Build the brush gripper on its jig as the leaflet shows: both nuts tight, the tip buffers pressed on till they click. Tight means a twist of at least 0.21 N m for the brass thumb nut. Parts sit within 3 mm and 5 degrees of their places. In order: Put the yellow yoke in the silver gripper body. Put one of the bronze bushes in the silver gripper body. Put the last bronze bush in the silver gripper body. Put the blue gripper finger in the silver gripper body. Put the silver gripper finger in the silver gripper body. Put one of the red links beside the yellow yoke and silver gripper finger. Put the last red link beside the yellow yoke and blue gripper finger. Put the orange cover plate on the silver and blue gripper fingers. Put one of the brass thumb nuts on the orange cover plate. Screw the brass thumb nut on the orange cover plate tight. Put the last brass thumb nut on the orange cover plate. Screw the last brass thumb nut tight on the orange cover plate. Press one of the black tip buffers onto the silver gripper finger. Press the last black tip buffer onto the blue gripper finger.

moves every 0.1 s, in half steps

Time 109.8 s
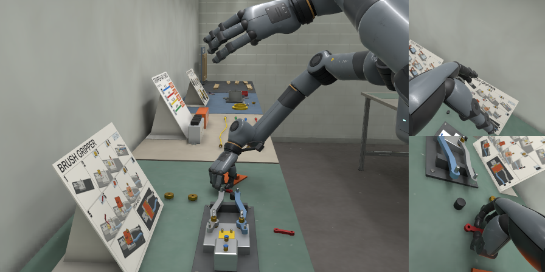C514 R519626575500600500426500433000t517534607i525555609m506544568r487541560e602524584 L516501464453554569581496558096t517513622i529394623m506393625r482393621e569511366

R500496500
R500484500
R500470500501498502500
R501452496506500511500
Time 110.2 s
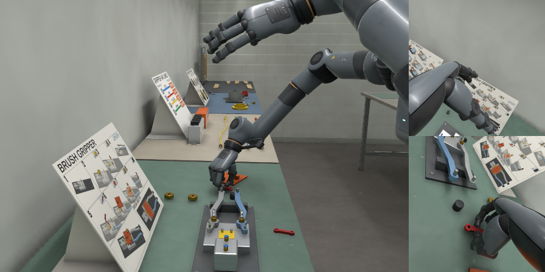C514 R519623575500600501426500433000t517534607i525555609m506544566r487542559e603521585 L516501464453554569581496558096t517513622i529394623m506393625r482393621e569511366

R500436487509502520500
R502428466510502526500
R499430444510502530500
R496450434507504527500
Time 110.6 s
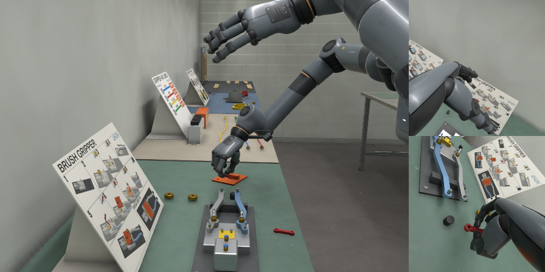C514 R518608568481598508426491434000t517534607i525555609m506544566r487542559e614513588 L517501465453554569581496558096t517513622i529394623m506393625r482393621e569511366

R494474435502504520500
R494488435499502517500
R492494423497502516500
R492496408494504514500
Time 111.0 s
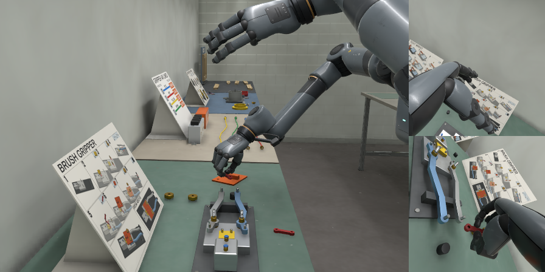C514 R516605553469595509426482435000t517534607i525555609m506544566r487542559e620519590 L516501464453554569581496558096t517513622i529394623m506393625r482393621e569511366

R487496399491506511500e503576497
R486496397489506506500
R485498395489504504500
R485498395488504502500
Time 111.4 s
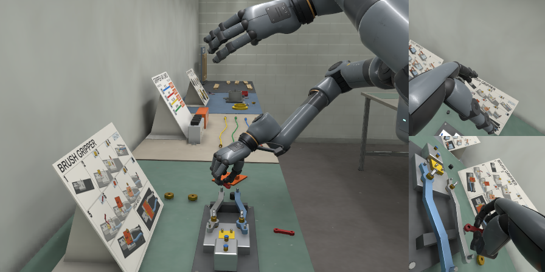C514 R513604531464593504425473439000t517534607i525555609m506544566r487542559e618533588 L516501464453554569581496558096t517513622i529394623m506393625r482393621e569511366

R485498395489506497500
R485496395491504492500
R485498394493504485500
R485498395493504479500
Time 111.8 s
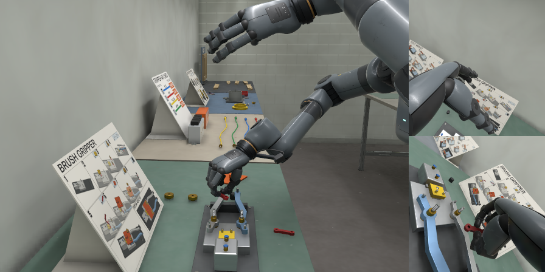C514 R510604509469595498421474444000t517534607i525555609m506544566r487542559e606543582 L517501465453554569581496558096t517513622i529394623m506393625r482393621e569511366

R483500396496502474500
R482504399500502468500
R486512412505502469500
R490518430506502473500e429498441
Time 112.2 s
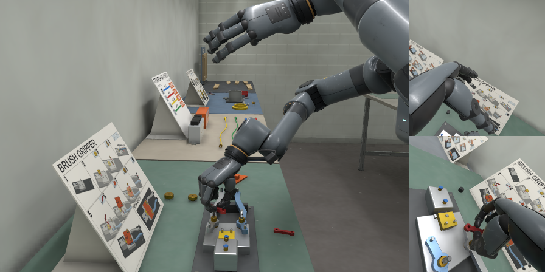C514 R507606488491600498416491447000t517534607i525555609m506544566r487542559e588545570 L516501464453555569581496559096t517513622i529394623m506393625r482393621e569511366

R495524458505500482500
R498524482503500491500
R501516496
R500506500
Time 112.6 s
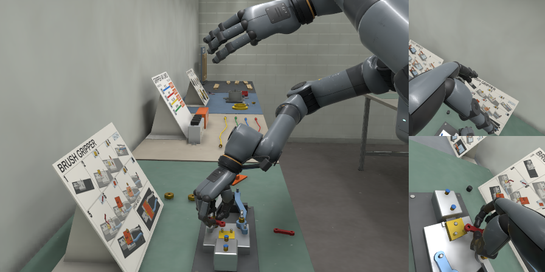C514 R506611482500600501415500447000t517534607i525555609m506544566r487542559e581546564 L516501464453554569581496558096t517513622i529394623m506393625r482393621e569511366

hold
hold
R500498500
hold
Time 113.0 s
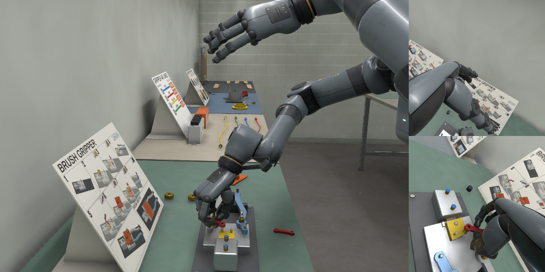C514 R506611482500600500415500447000t517534607i525555609m506544566r487542559e582546564 L516501464453554569581496558096t517513622i529394623m506393625r482393621e569511366

hold
R501500502496502501500
R501502502495504504500
R501504502493506504500
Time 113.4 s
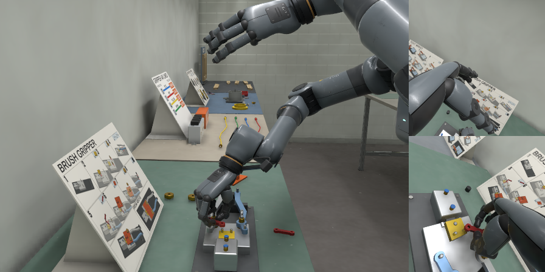C514 R506611482498600498414497449000t517534607i525555609m506544566r487542559e583547565 L516501464453554569581496558096t517513622i529394623m506393625r482393621e569511366

R503504501492506507500
hold
hold
hold
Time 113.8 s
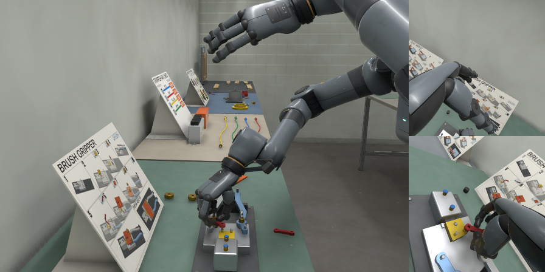C514 R506611482495600495413493451000t517534607i525555609m506544566r487542559e585549566 L516501464453554569581496558096t517513622i529394623m506393625r482393621e569511366

R499502498
R499502498
R499502498500502500500
R500502500
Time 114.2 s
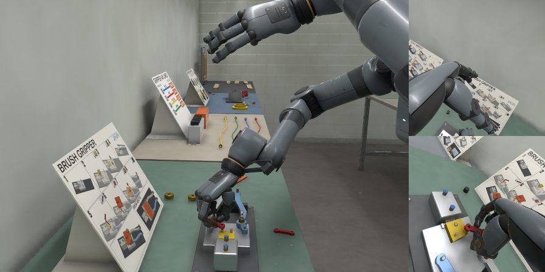C514 R506612482495600495413494451000t517534607i525555609m506544566r487542559e585550565 L516501464453554569581496558096t517513622i529394623m506393625r482393621e569511366

hold
R500500500
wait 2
R500502500
R503502501501498502500
R503504501
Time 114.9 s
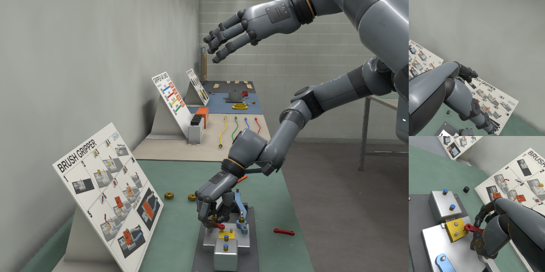C514 R506612482495600495413493451000t517534607i525555609m506544566r487542559e585550565 L516501464453554569581496558096t517513622i529394623m506393625r482393621e569511366

R500504500
R500504500
R500504500
R500506500
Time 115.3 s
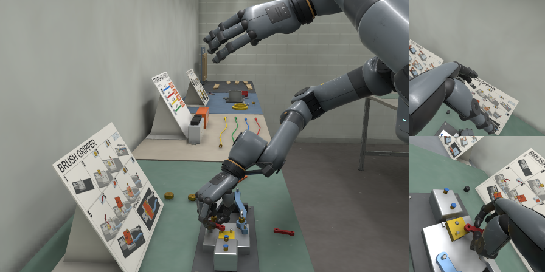C514 R506613482495600495413493451000t517534607i525555609m506544566r487542559e585550565 L516501464453554569581496558096t517513622i529394623m506393625r482393621e569511366

R500508500
R500508500
R500506500
hold
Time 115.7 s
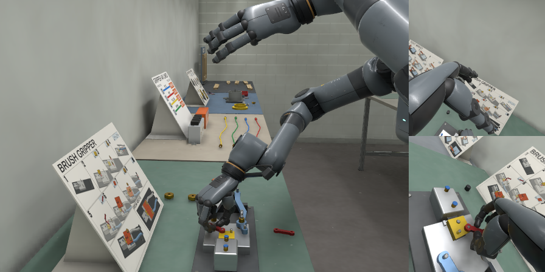C514 R506615482495600495413493451000t517534607i525555609m506544566r487542559e585551565 L516501464453554569581496558096t517513622i529394623m506393625r482393621e569511366

hold
R500500500
hold
Rt501502499r500500499
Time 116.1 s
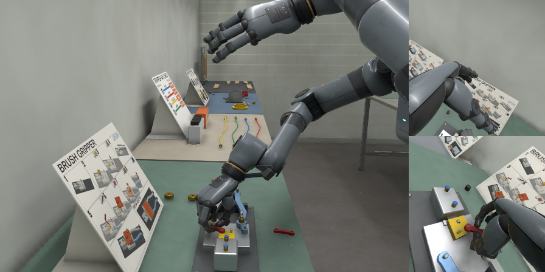C514 R506615482495600495413493451000t517534607i525555609m506544566r487542559e585551565 L516501464453554569581496558096t517513622i529394623m506393625r482393621e569511366

Rt500501500i500499500r500500499
Rt500499500i500501500r500500501
Rt500499500i500502500r500500501
Rt500498500i500502500
Rt500497500i500503500
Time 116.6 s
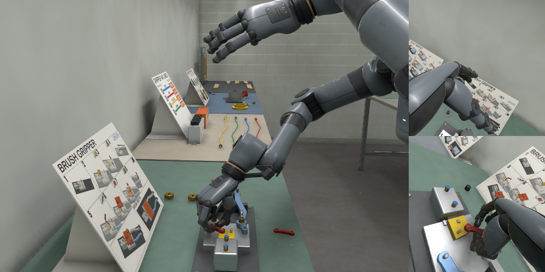C514 R506615482495600495413493451002t517532607i525557609m506544566r487542559e585551565 L516501464453554569581496558096t517513622i529394623m506393625r482393621e569511366

Rt500495500i500506500m500500501r500500501
Rt500497500m500500505r500499504
Rt500499500m500500506r500499505
Rm500500506r500499505
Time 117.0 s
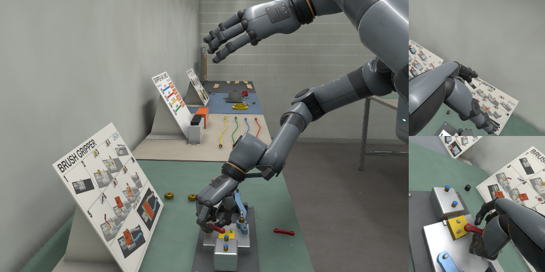C514 R506615482495600495413493451008t517529607i525563609m506544571r487541563e585551565 L516501464453554569581496558096t517513622i529394623m506393625r482393621e569511366

Rm500500504r500499504
Rm500500503
hold
hold
R502484499499500503500t500499500i500502500
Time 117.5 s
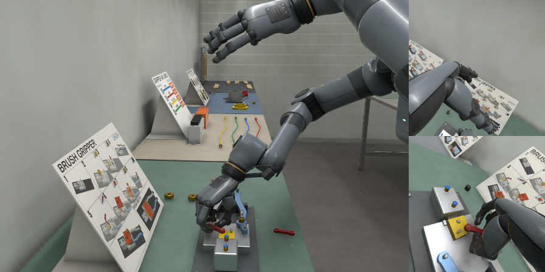C514 R506615482495600495413493451008t517529607i525563609m506544574r487540566e585551565 L516501464453554569581496558096t517513622i529394623m506393625r482393621e569511366

R508468498497500505500
R530466495498496513500
R555472489497494524500
R582478486495490529500
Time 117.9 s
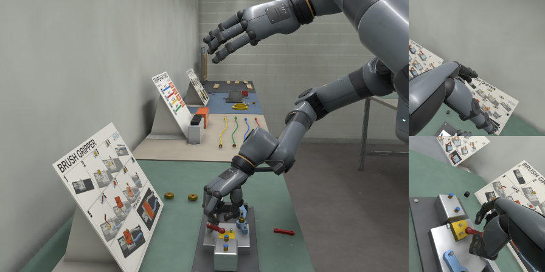C514 R512609481485599494416484449010t517528607i526565609m506544575r487540566e591553569 L516501464453554569581496558096t517513622i529394623m506393625r482393621e569511366

R601486488496484527500e575520539
R606494502499478517500
R604500517504474505500
R597502540510474497500
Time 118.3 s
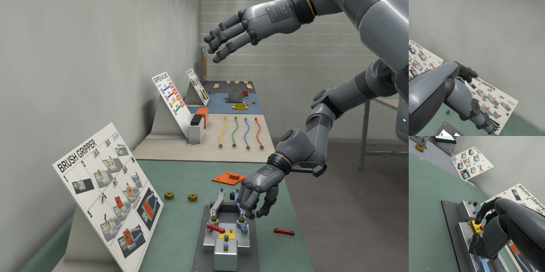C514 R533607481473596490427473437010t517528607i526565609m506544575r487540566e606552578 L517501464453554569581496558096t517513622i529394623m506393625r482393621e569511366

R586506559511474490500
R570516568513478481500
R556524568514482472500
R538534553514488470500
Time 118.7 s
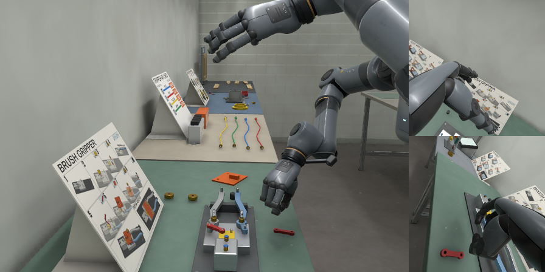C514 R549609494486599496436488424010t517528607i526565609m506544575r487540566e613535587 L517501465453554569581496558096t517513622i529394623m506393625r482393621e569511366

R522540535510492474500
R512538517507494481500
R504528507503498489500
R501516502
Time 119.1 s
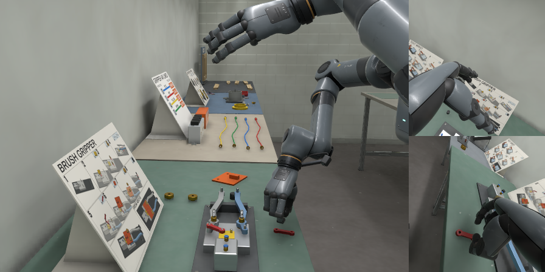C514 R552617499500600500438500421010t517528607i526565609m506544575r487540566e609531586 L516501464453554569581496558096t517513622i529394623m506393625r482393621e569511366

hold
hold
hold
R502506499
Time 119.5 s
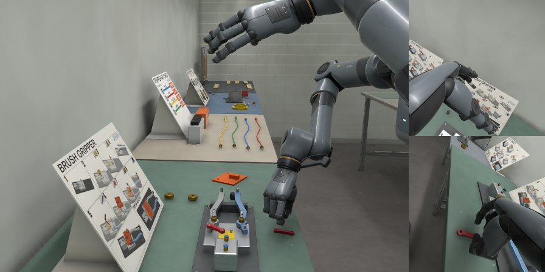C514 R552618499500600500438500421010t517528607i526565609m506544575r487540566e609531586 L516501464453554569581496558096t517513622i529394623m506393625r482393621e569511366

R503514501500498500500
R503518501
R503520501
R500522500
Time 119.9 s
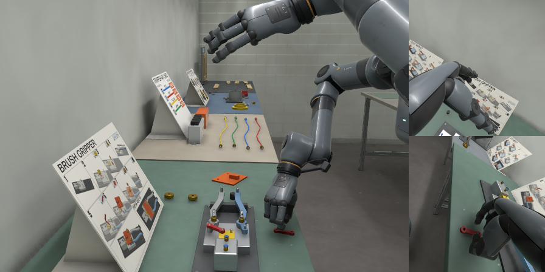C514 R553622499500600500439500421010t517528607i526565609m506544575r487540566e609534586 L516501464453554569581496558096t517513622i529394623m506393625r482393621e569511366

R500522500
R500518500
R500514500e495504497
R500510500
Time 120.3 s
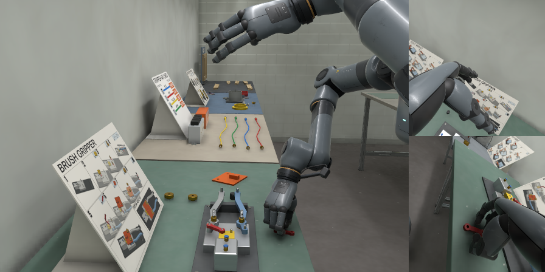C514 R553626499500600500439500421010t517528607i526565609m506544575r487540566e609536585 L516501464453554569581496558096t517513622i529394623m506393625r482393621e569511366

R500508500
hold
hold
Rt500502500i500497500
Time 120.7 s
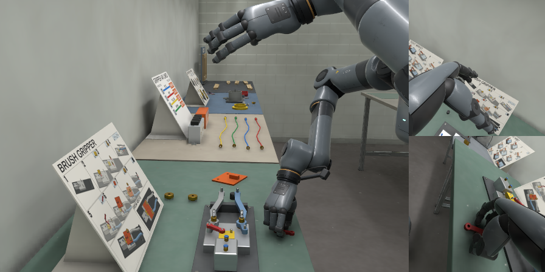C514 R553627499500600500439500421010t517528607i526565609m506544575r487540566e608537585 L516501464453554569581496558096t517513622i529394623m506393625r482393621e569511366

Rt500505500i499495500
hold
Ri499495500
Ri499495500
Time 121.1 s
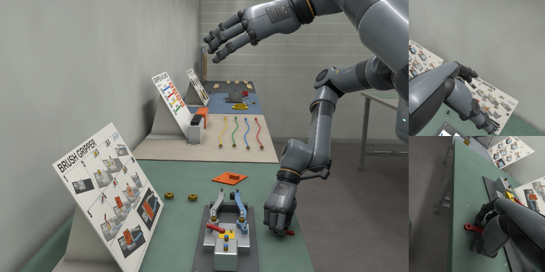C514 R553627499500600500439500421002t517533607i525559609m506544575r487540566e608537585 L516501464453554569581496558096t517513622i529394623m506393625r482393621e569511366

Rt500501500i499495500
Rt500502500i499495500
Rt500499500i500499499
Rt501501499i500498498m500500499r500501499
